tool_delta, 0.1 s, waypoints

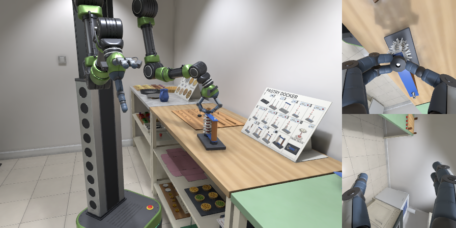R -125 107 675, 40 45 -80, 21 -89 -40, 126, tips 0 -75 146, 12 74 147, -12 74 147. L 203 332 1241, -2 100 1, 95 2 -32, 20, tips 0 19 129, 12 -19 131, -12 -18 131. Base. Camera 482, 0 26 96, 100 -1 0

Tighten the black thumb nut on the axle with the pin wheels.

R500500501500500500500i500500500m500500500 L500502499497499520486t500492496i500506498m500506497 B500500500
